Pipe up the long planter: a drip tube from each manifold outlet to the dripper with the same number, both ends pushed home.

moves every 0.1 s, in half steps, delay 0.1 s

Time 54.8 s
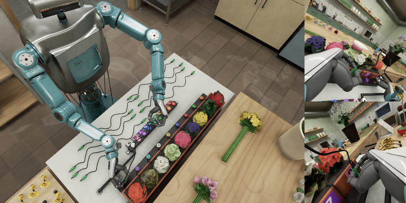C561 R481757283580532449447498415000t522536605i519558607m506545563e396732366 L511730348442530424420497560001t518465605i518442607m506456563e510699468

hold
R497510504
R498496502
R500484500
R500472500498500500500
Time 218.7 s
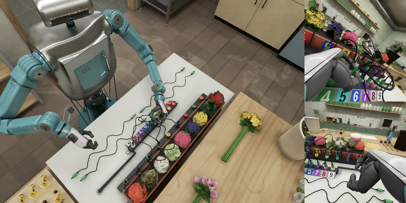C561 R442729328551582527555493417011t518529606i517566607m506544574e334714340 L515753362441523423421501561001t518465606i518443608m506455563e501737482

hold
hold
hold
hold
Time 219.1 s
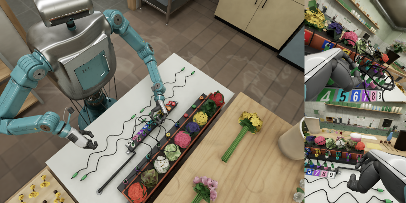C561 R442729328551582527555493417011t518529606i517566607m506544574e334714340 L515753362441523423421501561001t518465606i518443608m506455563e501737482

hold
hold
L498506498498500498500
L497514495497500495500
L494516497
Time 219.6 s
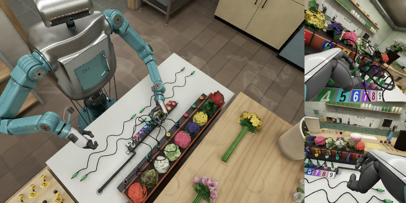C561 R442729328551582527555493417011t518529606i517566607m506544574e334714340 L515754362441523422421502561001t518465606i518443608m506455563e500738482

L498514500498500498500
L504512503
L505512507
L506512511
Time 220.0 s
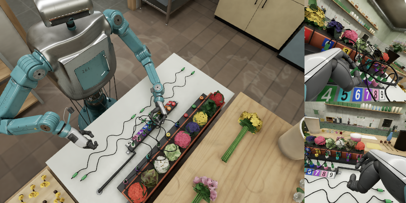C561 R442729328551582527555493417011t518529606i517566607m506544574e334714340 L514757362442523422421504561001t518465606i518443608m506455563e496740480

L508518513500498500500
L510520514
L508522513
L504518511
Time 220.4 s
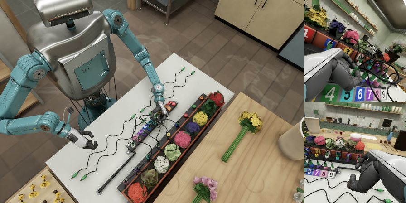C561 R441729327551582527555493417011t518529606i517566607m506544574e334714340 L515758363442522421420505560001t520465607i518443609m506455563e494742480

hold
hold
hold
hold
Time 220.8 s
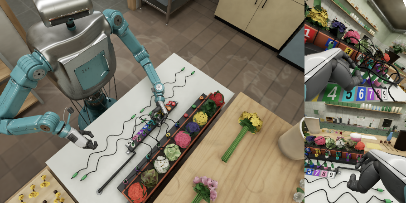C561 R442729328551582527555493417011t518529606i517566607m506544574e334714340 L516758364442521421420506560001t521465607i518443609m506455563e494742480

hold
hold
L499510504502500500500t499488493i503513492
L500506502500500498500t500496498i501504498
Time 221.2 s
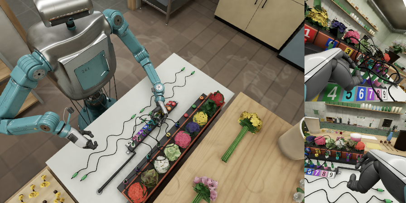C561 R442729328551582527555493417011t518529606i517566607m506544574e334714340 L516758364442521421420506560001t521465607i518443609m506455563e494742480

L500504500t500501500i500499500
L500502502t500502500
L498494500502500502500t500502500i500498500
L496482497503500505500t500503500i500497500
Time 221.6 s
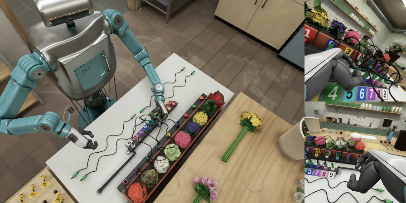C561 R442729328551582527555493417011t518529606i517566607m506544574e334714340 L516758364442522421420506560003t521467607i518441609m506455563e494742480

L498476498505500505500t499504500i499494499m500501502
L498478500505500505500t498502500m500501506
L498486500503500505500i500497499
Lt498500500m500500506
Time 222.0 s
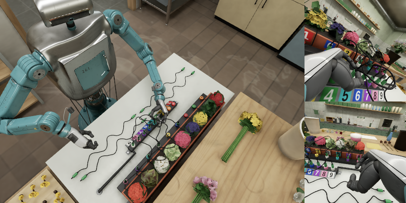C561 R442729328551582527555493417011t518529606i517566607m506544574e334714340 L515754363442522422420501560009t520470607i518436608m506457567e499738483

Li500501500m500500506
L500500500
hold
Lt499497500i500503500m500500502
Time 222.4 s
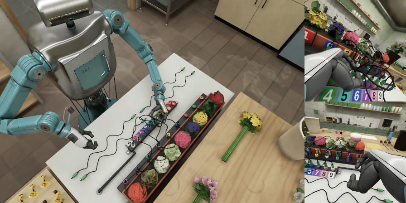C561 R442729328551582527555493417011t518529606i517566607m506544574e334714340 L515754363441522422420500560008t518470607i518436608m506457573e501737483

L500500498t500495500i501505500
L503500496i501505500
Li501505500
L500502498i501505500
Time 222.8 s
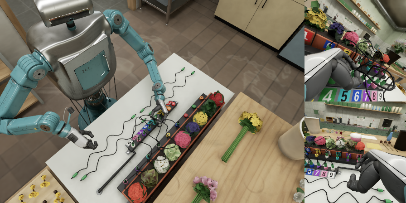C561 R442729328551582527555493417011t518529606i517566607m506544574e334714340 L515754363441522422420500560002t518466607i519441608m507457574e501737483

Lt499498500i500505500
Li500505500
L499506504t500497500i500503500
L499512506t500501499i500501499
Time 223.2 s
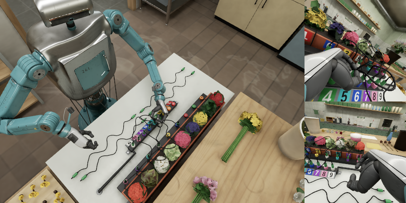C561 R442729328551582527555493417011t518529606i517566607m506544574e334714340 L515754363441522422420500560000t518464607i519446609m507457575e500737482

L499520506t501490494i502510494m500500498
L499526506t501481487i504519486m500500497
L497534506t503474482i506524481m500500497
L497538506t502476483i505523481m500500497
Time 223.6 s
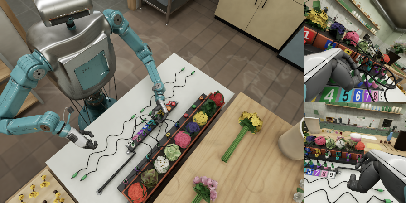C561 R441729328551582527555493417011t518529606i517566607m506544574e334714340 L516755363442521421420502560000t520463605i520447608m507457572e498739482

L495540505m500500497
L495542507m500500497
Lm500500497
hold
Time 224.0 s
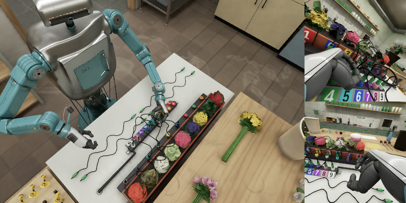C561 R441729328551582527555493417011t518529606i517566607m506544574e334714340 L516755363442521421420503560000t520461605i519447608m507457569e497740481

Lt501477484m500500497
hold
Li505524481m500500497
hold
L489534506
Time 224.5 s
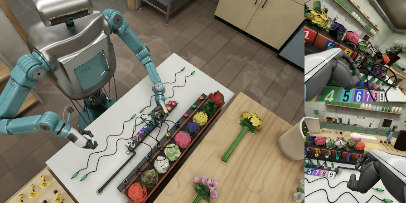C561 R441729328551582527555493417011t518529606i517566607m506544574e334714340 L516755363442521421420503560000t520461605i519447608m507457565e497740481

L485528504m500499498e506496511
L487530504e501498506
L495526507e491504503
L495528507e484510500
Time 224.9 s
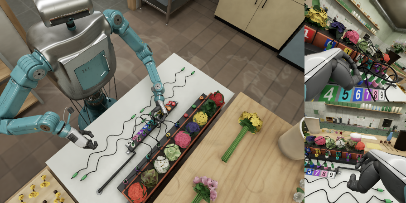C561 R442729328551582527555493417011t518529606i517566607m506544574e334714340 L515756363442522422420502560000t520461605i519447608m507456563e499739482

L495532507e484510500
Le486510502
hold
L495534507
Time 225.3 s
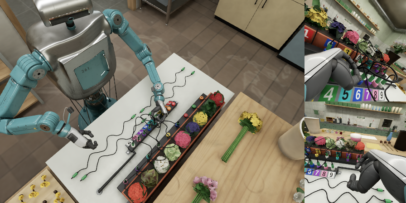C561 R441729328551582527555493417011t518529606i517566607m506544574e334714340 L515756363442521421420502560000t520461605i519447608m507456563e498739482

hold
hold
L497520506
L497508504
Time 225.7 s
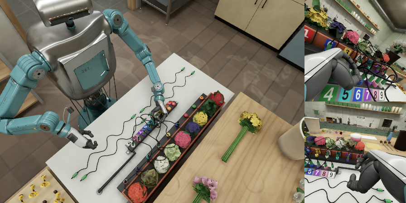C561 R441729328551582527555493417011t518529606i517566607m506544574e334714340 L515756363442521421420502560000t520461605i519447608m507456563e498739482

L500500502
L500492500
L500492500
L500494500500500500500
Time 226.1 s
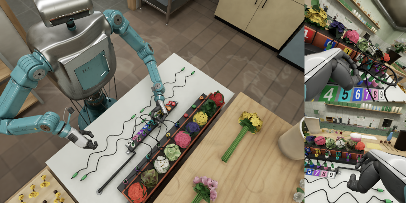C561 R442729328551582527555493417011t518529606i517566607m506544574e334714340 L515755363441523422420500560000t518461605i519447608m507456563e500737483

Lt503480486i505522483m500499499
Lt502483489i504519487m500499498
Lt501487492i503515490
Lt501489494i503513492
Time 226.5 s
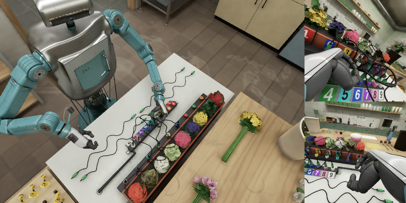C561 R442729328551582527555493417011t518529606i517566607m506544574e334714340 L515755363441523422420500560000t518461606i519447608m507455561e501737483

Lm500500501
R493506493497498504500 Lt501491495i502511493m500500502
R483512481495496509500 Lt501499499i501501496m500501506
R471520467490492515500 Lt501507500i499490499m500503508
R460526455485490520500 Lt501510501i499487499m500501507
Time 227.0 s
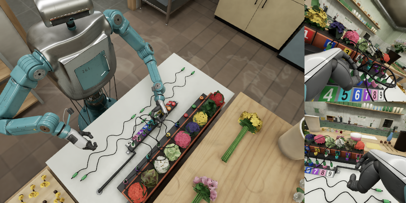C561 R440730326548584526557493418011t518529606i517566607m506544574e332712340 L515755363441522422420500560000t517462606i520447608m507455563e501737483

R454530446482488524500 L503492505t501511502i498487501m500500506
R452532442480488525500 L506474511t500506500i499494500m500499506
R452534442480488527500 L513448518t500501499i499499500
R450536442482488528500 L518422525
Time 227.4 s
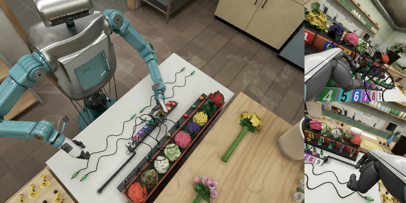C561 R430737315532593519564493424011t518529606i517566607m506544574e328702338 L515752364441523422420500560013t518473607i518433608m507456572e503735485

R456532447482488524500 L508426528505500497500t500499500
R464526458485490518500 L490448523511502494500
R471522467487494516500 L479466519514502490500
R473524467490494515500 L477472519516500488500
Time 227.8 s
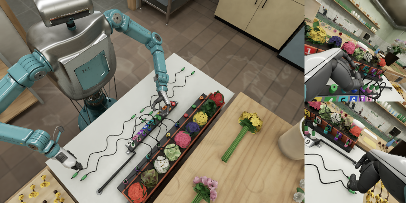C561 R420744303514599508572496430011t518529606i517566607m506544574e326696337 L517738369442527423420501561011t518472606i517434608m507456575e513724492

R469538463487492516500 L471480520521500483500
R465554462487492518500 L462490521525502480500
R472562469490494515500 L459498518530502476500
R481564477492496511500 L461502514530502476500e510492487
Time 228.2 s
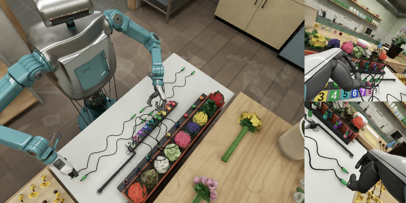C561 R413752295502600500576499435011t518529606i517566607m506544574e326694336 L510734374446545429421501561011t518472606i517434608m507456575e511726494

R490560486 L462506510530502476500e512490478
R497548495498498502500 L464508509530502476500e511492469
R498528500 L467510507530502474500e510494461
L469514507530502474500
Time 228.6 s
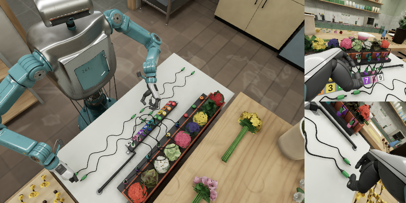C561 R410764292497600497577500436011t518529606i517566607m506544574e328702338 L503736377456568442421501562011t518472606i517434608m507456575e512725490

L469516505530502476500
L469518503532502477500
L469520501532502477500
L471522502532502477500
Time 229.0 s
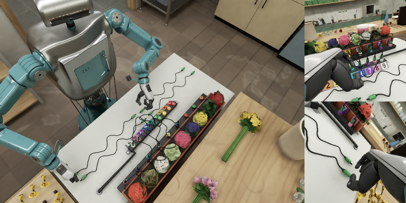C561 R410765292497600496577500437011t518529606i517566607m506544574e328702338 L497740379469586460422502563011t518472606i517434608m507456575e514724480

L471524502530502476500
L471528502530502476500
L472536500530500476500
L472546500530500476500e481496440
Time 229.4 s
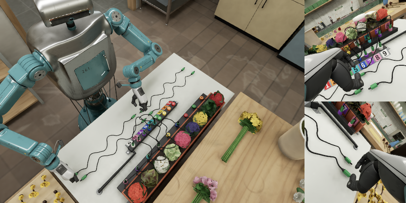C561 R410765292497600496577500437011t518529606i517566607m506544574e328702338 L491746380485597481424501564011t518472606i517434608m507456575e512724467

L474558500528502478500
L480566501523502481500
L486566502516500488500
L492554501507500495500
